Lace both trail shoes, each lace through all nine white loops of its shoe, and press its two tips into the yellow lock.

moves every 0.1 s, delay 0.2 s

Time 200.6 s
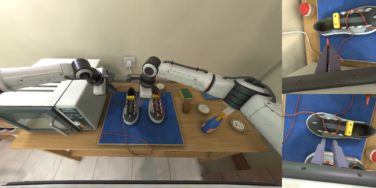C549 R497619338483598507498493600022e576556299 L463616354523589540509539408004e389540283 E500549

R483509503500500493500 L511525478499501491500
R488509502500500495500 L515516487499501495500
R494507501 L511507495e504502504
R498503500501500499500
hold
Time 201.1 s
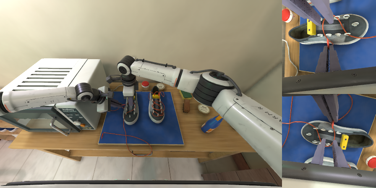C549 R485623340500600505498495600022e552552301 L470634341539586533513531406004e386550279 E500549

hold
R499501500500500501491 L502500500
R498503500 L505499500
R498504500 L506498500
R498504501 L505497500
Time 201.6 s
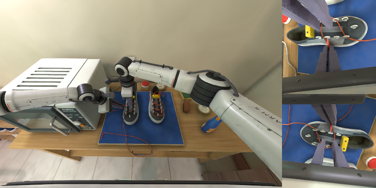C549 R485624340500600506498494600022e551553301 L471634341539586533512531406004e387550279 E500549

R498504501 L505497500
R498504500500500501500 L506498500
R497505500 L506498500501499500500
R497507501500500500500 L506497500
R497508500500500499500 L503498500500500500500
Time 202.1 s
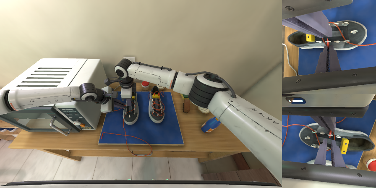C549 R484626341499600506498494600013e550554300 L474633341538586533512531406004e388550281 E500549

R497507500
R498504500 L500500500
hold
hold
R500500500500500500487
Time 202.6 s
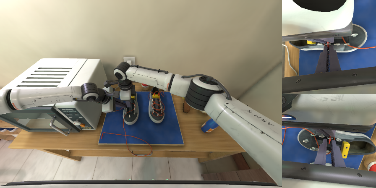C549 R482629341500600506498494600013e548555300 L475632341538586534513532406004e389550281 E500549

hold
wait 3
R500500500
hold
hold
L500500500500500500510
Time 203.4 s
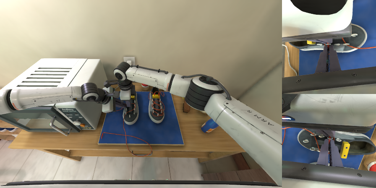C549 R482629341499600506498494600005e548555300 L475632341538586534513531406004e389550281 E500549

L500500500500500500507
hold
hold
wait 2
L498497499
L495490497
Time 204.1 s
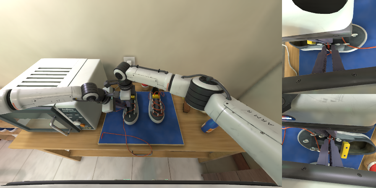C549 R482629341500600506498494600005e548555300 L475632341538586534513531406014e389550281 E500549

R503498500500500499500 L495489497
R508495500500500497500
R512493501500500495500 L500496500500500500507
R513493501500500494500 L502490501
R511493500500500496500 L503487501499499498500
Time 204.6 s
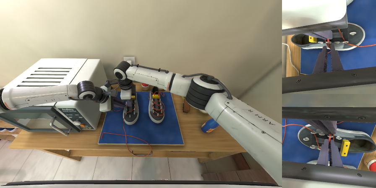C549 R485627341504600506498494600005e548554300 L474628340538586534513532406011e386548280 E500549

R510494499500500498500 L504489501499497496500
R509495500 L505491503498496494500
R507496500 L506493504497496494500
R505496501499498508500 L507495504497496501500
R501495503497495523500e551509500 L509495503497496512500
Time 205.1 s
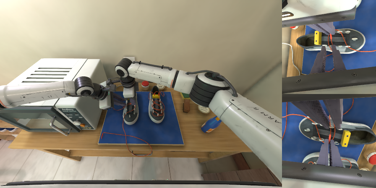C549 R490624341508600506498494600005e551552301 L475623341542584534519528406018e386547279 E500549

R500494506495493529500e554513496 L509494504496495521500
R500495508496492523500 L508494505496495526500
R499497510497492517500 L506494504497495526500
R500498511497492515500 L507494504498495522500
R501498508497494511500 L507497504498496515494
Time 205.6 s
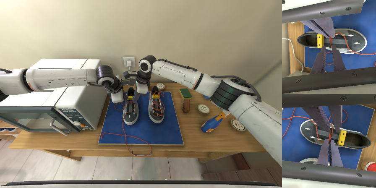C549 R491622344471596499488497599005e570557300 L480620344511595530519528406018e401542292 E500549

R501499504499497505500 L506504504499498507500e526495509
L504507503e513501504
L503505502e504504501
L502503501e500501500
L501502500500500500488e500499500
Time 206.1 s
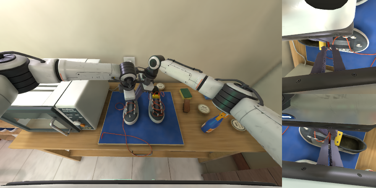C549 R491621347458591494481498598005e573560298 L483620345492596528518529406012e420538301 E500549

hold
hold
hold
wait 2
R499500499500500500510
R499500500500500500508
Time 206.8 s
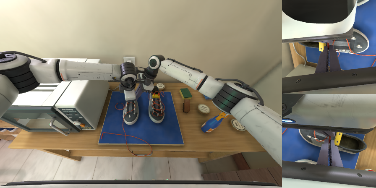C549 R491621347459591494481498598005e573560299 L484621345492596528518529406004e421538301 E500549

hold
hold
R502499500
R509495501500500501500
R515492503500500503509 L499501500500500501500
R513500503501500508500 L498505500500500506500
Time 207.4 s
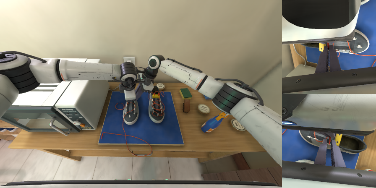C549 R491621347459591494481498598013e573560299 L484621346492596528518529406004e421538301 E500549

R510510502503500513500 L497510500500500511500
R508513502504500515500 L497513500499500515500
R508513502504500515500 L497512500499500516500
R507513501504500516500 L497508499500500510500
R507512501504500515500e516519481
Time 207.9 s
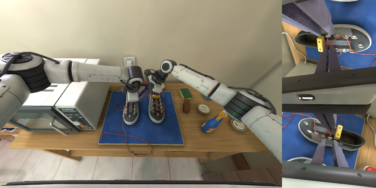C549 R498622348444583497482491598022e585567293 L482624346478594528513531406004e430539303 E500549

R504507501502501509500
hold
R500500500500500501500
hold
hold
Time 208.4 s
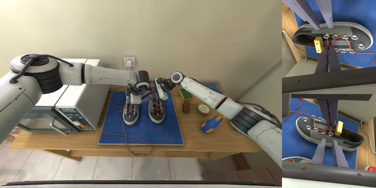C549 R501628349428569501485483597022e591575286 L482627346470591528511532406004e435540303 E500549

R498501500500500499491 L503500501
R496502500 L505502501
R495503500 L506503501
R495503500 L506502502
R495502500 L505502502
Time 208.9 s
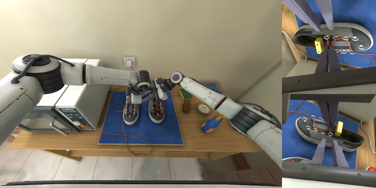C549 R500628349428570501485483597022e590575286 L483627346470591527511532406004e437541303 E500549

R496502500 L506502501
R496503500 L506502501
R495503499 L506502501
R495503499
R495503499
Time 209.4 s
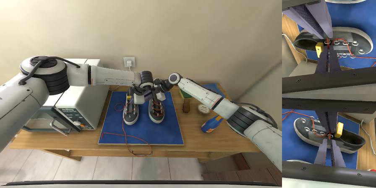C549 R497629349428570501485483597013e589576286 L486628347470591528511532406004e440542303 E500549

R495503500
R495503500
R497502500
hold
hold
